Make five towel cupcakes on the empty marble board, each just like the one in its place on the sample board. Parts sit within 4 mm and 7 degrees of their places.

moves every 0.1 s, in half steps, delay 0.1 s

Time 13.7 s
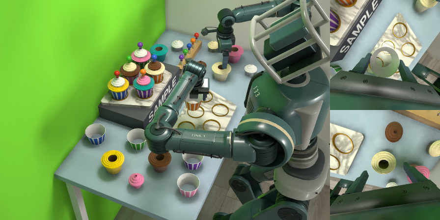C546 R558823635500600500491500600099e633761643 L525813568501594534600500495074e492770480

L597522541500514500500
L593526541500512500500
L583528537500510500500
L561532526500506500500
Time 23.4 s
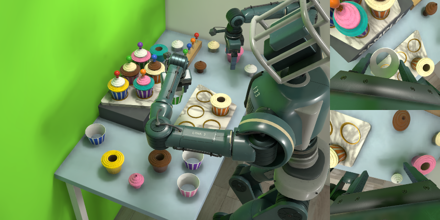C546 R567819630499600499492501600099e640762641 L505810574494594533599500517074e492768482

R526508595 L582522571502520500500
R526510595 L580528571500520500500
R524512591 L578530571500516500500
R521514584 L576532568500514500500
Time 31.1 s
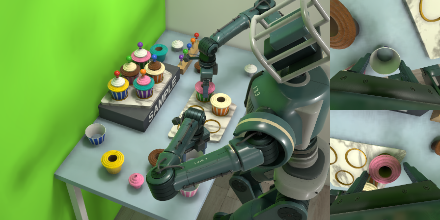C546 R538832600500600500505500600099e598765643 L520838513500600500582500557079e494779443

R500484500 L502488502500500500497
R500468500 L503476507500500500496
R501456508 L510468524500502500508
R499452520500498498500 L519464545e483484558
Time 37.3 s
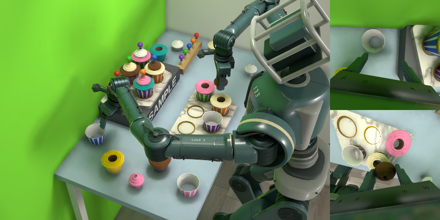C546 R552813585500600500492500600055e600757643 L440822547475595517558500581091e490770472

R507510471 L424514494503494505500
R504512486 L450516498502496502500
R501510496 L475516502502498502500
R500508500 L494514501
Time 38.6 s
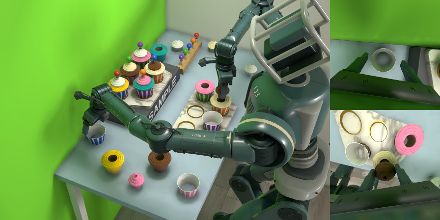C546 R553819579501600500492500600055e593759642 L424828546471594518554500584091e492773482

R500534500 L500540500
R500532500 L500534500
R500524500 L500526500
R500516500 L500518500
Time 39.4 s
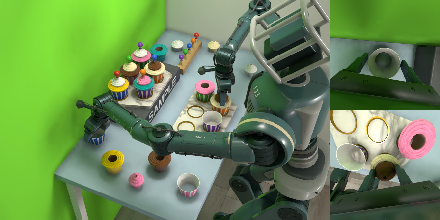C546 R553828579500600500492501600055e593764642 L424839546471594518554500584091e494778485

R500502500502500500540
R500502500500500500539
L500500500500500500497
hold
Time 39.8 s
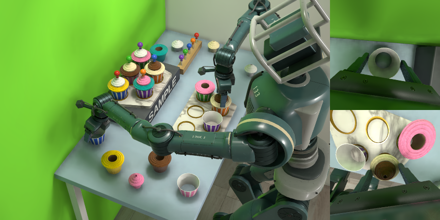C546 R553828579500600500491500600078e592764642 L424839546471594518554500584088e494778484

L500500500500500500497
hold
L500500500500500500497
hold
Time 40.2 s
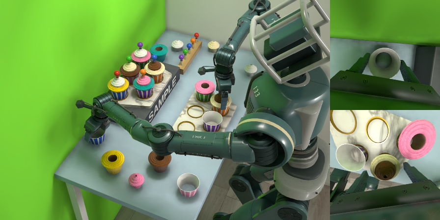C546 R553828579500600500492500600099e592764642 L424839545471594518554500584082e494778484

hold
R500490500 L500494500500500500497
R500474500 L500480500
R497462504 L510460502
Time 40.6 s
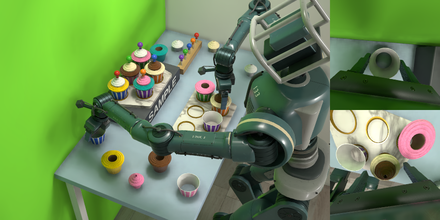C546 R553828579500600500492500600099e592764642 L424838546471594518554500584078e494778484

R492458513500502500500 L526444502500502500500e485470463
R479460531502504502500 L544440505500504500497
R461468557501508504500e529478507 L564444506500506498496
R446478577501512506500 L578450508500508498508
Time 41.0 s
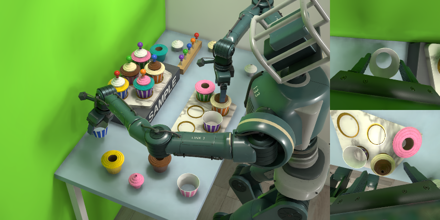C546 R550819582499600500493500600099e595760642 L429827546471594519555500583076e491773477

R439486584501514508500 L584454509500510500500
R438490586503516509500 L586462509500510500508
R438494588504520511500 L587468511500512498500
R436498585504520511500 L591472512500514498500e499486482
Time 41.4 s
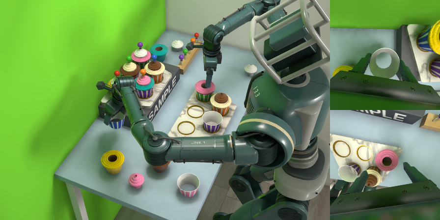C546 R537815600494600502504499600099e601758644 L447817548472594521561500579075e490769467

R436500587502520512500 L594476510500514498500e498482484
R436504587502522512500 L594480510498514498500e499486492
R436504587504524513500 L594484510498514498500
R436504585504522513500 L593486512500514498500
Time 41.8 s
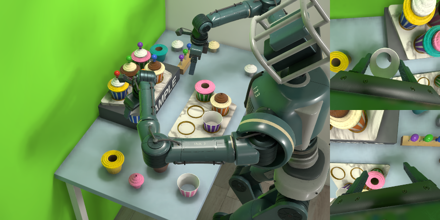C546 R523815619486599505520498598099e601759644 L468812550475594523569500573074e490766464

R436506587504522513500 L595490513500514498500
R436508587504522513500e469504493 L595496511500514500500
R434508585504520513500e463500488 L594500510500514500500
R435510583502520510500 L594508510500512498500e501508522
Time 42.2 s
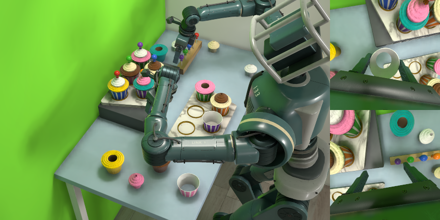C546 R509816639479597511536498593099e596761643 L488810553477594526576500565074e490765465

R434512585502518510500 L594518510500512498500e502506529
R439512582502516510500 L582528509500508500500
R441518578503514509500 L566544506500506500500
R447518567503510507500 L544546505
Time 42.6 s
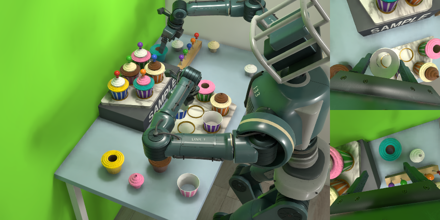C546 R496819658473595516549499587099e585762639 L508814555480594528581500559074e490767471

R463520545501506504500 L522540503500502498500
R478518525502504502500 L508528501
R491516509 L500516500
R496512499 L500508500
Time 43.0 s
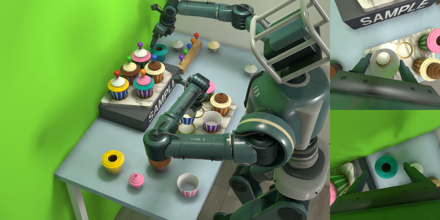C546 R488822669472594518554500584099e573765633 L514822556481594528582500557074e491773474

L500504500
hold
hold
hold
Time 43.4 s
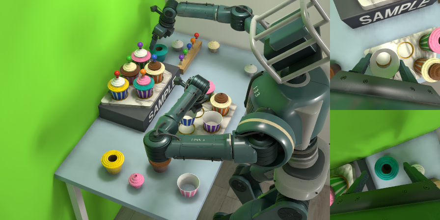C546 R487824669471594519554499584099e573766632 L514823556481594528582500557074e491773474

R502514502 L498516500
R502528502 L498532502
R500544500 L498544502
R500550500 L500544502
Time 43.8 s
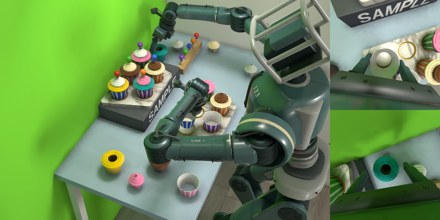C546 R487828670471594519554499584099e573768632 L514828556481594528582500557074e491775474

R500540500 L500536500
R498526500 L500522500
R500514500 L500510500
hold
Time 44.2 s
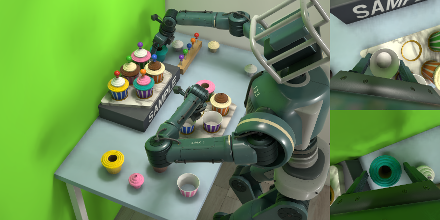C546 R487835670471594519554499584099e572772631 L514835556481594528582500557074e492780474

hold
hold
R500498500498500500482 L500500500500500500525
hold
hold
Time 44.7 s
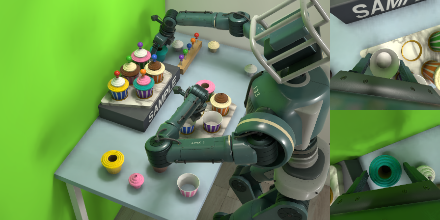C546 R487836670471594518554500584094e572772631 L514835556481594528582500557077e492780474

hold
hold
hold
R500498500 L500498500
R500484500 L500492500
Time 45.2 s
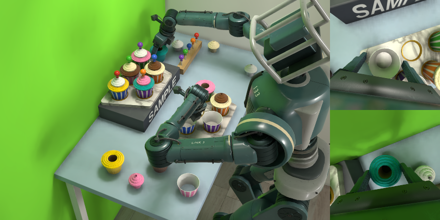C546 R487836670471594518554500584084e571772631 L514835556481594528582500557099e492780474

R500464498 L500482500
R504438488502498502500 L500468500
R512418476500494500500 L500458500e494468501
R521414459500490500500e546452529 L496458497e494470497
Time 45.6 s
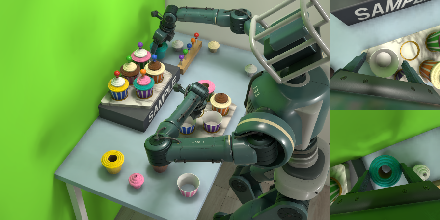C546 R488828669471594519553500585084e574769633 L514831556481594528582500557099e492778474

R527422441500484500500 L491462493
R536436427500478500500 L476468484498500500500
R539448417500472500500 L463472476496500497500
R542462411500466500500 L450476468494500497500
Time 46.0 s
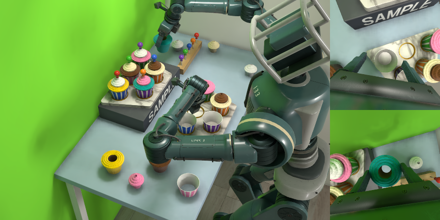C546 R494811656469594515543500590084e585760639 L511823554481594528582500557099e491772472

R542472409498464498500 L443480461494500497500
R540482413498464498500 L442486459495500495500
R537486415500462500500e533494509 L440490458493500495500
R537490419500462500500e529492507 L440494458491500495500
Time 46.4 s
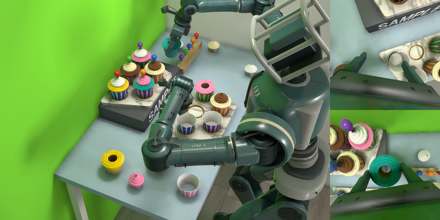C546 R502805639466594508522500598084e596758642 L501818547483595525582500557099e490769461

R536496423498464500500e520494503 L442496459491500495500
R534498424498464498500 L440496458491500495500
R534498424500462500500 L438496458491500495500e504490474
R534500424500462500500e508500501 L440498456491500495500e504488474
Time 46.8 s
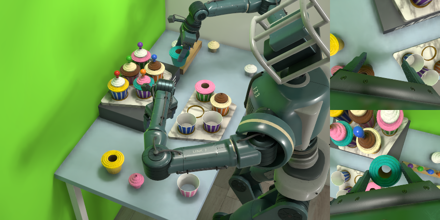C546 R511803620466594497491500600084e601757644 L487817537488598518582500557099e490768453

R536504425500464500500 L442502457491498495500e503492480
R536506427498464498500 L442502459491498495500e502494488
R536504425498464500500 L440500458491500495500
R536508423500464500500 L440502458491500495500
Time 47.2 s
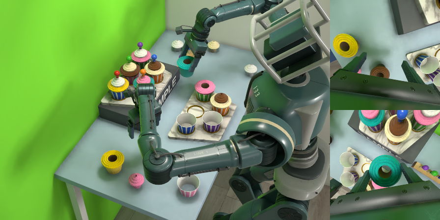C546 R519803603468594488463500593084e603757644 L473816527493599511582500557099e491766448

R539510421500464500500 L440504458491500495500
R539512419500464500500 L440504458492500497500
R541514415500464500500 L442506459492500497500
R542516409500464500500 L443508461492500497500
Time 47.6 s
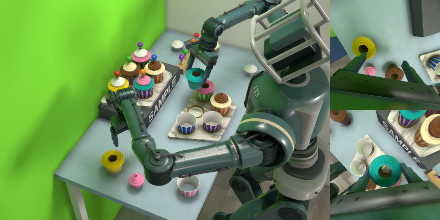C546 R527806585472594479439499580084e601758644 L460817518497600505582500557099e491766447

R545518408500466498500 L447510463494500497500
R544522410500470498500 L456512469496500497500
R541524417498476500500e454500485 L467512477
R532524436498482500500e460502486 L480512487498500500500e499500504
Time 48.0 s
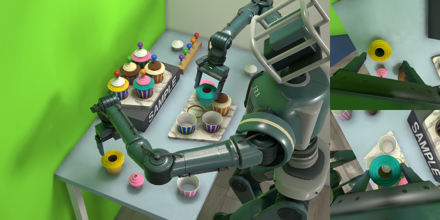C546 R536809568478594474423499564084e591760641 L450819511500600501582500557099e491766448

R520520461500490500500 L491510495
R509518481 L496508499
R501514494 L500510500
R500506500
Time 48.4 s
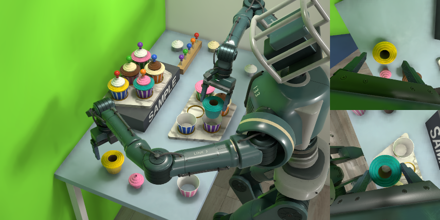C546 R542814555481594471416500554084e585761639 L446822508500600500582500557099e491767449

hold
hold
hold
R500514502 L500508500
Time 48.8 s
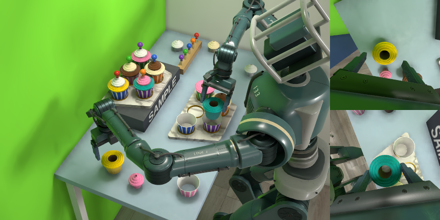C546 R542815555481594471416500554084e585761639 L446822508500600500582500557099e491767449

R500532502 L500518498
R500546502 L501532496
R498552500 L503540496
R498550500 L500538498
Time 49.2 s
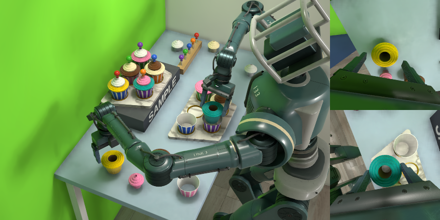C546 R542823556481594471416500554084e585765639 L446827508500600500582500557099e491769449

R500544500 L500534500
R500532500 L500526502
R500520500 L502516500
R500508500 L500508500
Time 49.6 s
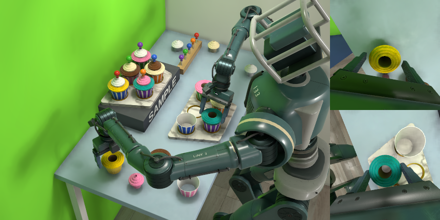C546 R542831556481594471416500554084e585771638 L446834508500600500582500557099e492772449

R500502500 L500502500
hold
hold
R500502500500498500515 L500500500500500500482
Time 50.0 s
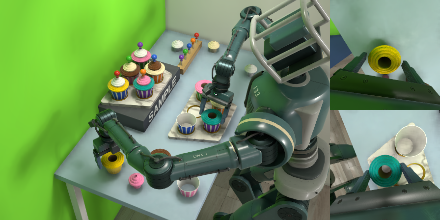C546 R542832555481594471416500554084e585771638 L446834508500600500582500557099e492773449

hold
R500502500500500500500
L500500500
hold
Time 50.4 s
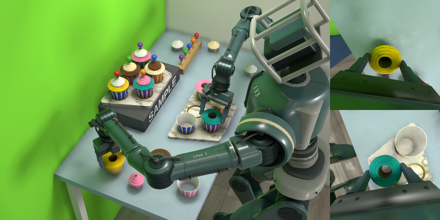C546 R542832555481594471416500554084e585771638 L446834508500600500582500557084e492773449

hold
R500500500
hold
R500496500 L500498500
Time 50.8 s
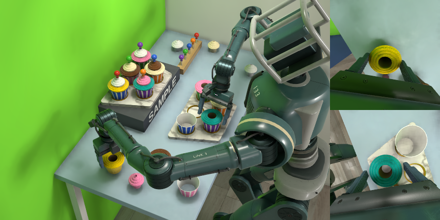C546 R542832555481594471416500554099e585771638 L446834508500600500582500557084e492773449

R500482500 L500486500
R500466502 L504474503
R502458510500502500500 L518464513
R506458525500504498500 L535458524500498500500e499476496
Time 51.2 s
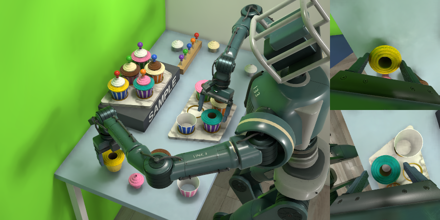C546 R542827556481594471416500554099e585769639 L447831508500600500582500557084e492772449

R514466555503510496500e557472523 L553458537
R521474584505516495500e587474528 L564462542500496500500
R529484600505522493500e605482526 L572468547500496500500
R533492602505526491500e608492519 L571472549500496500500
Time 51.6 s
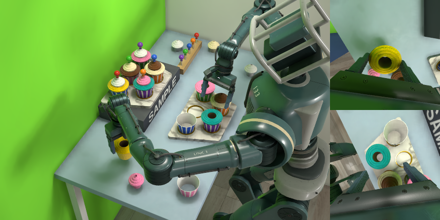C546 R545820570481595475422501562099e597764643 L459822516500600500581500559084e491767449

R539498603506528489500e604496508 L571476549500496500500
R541502599506532487500e599498501 L572478547500496500500
R546504596508534487500e594500494 L573480550500496500500
R548506592508534489500 L571482549500496498500
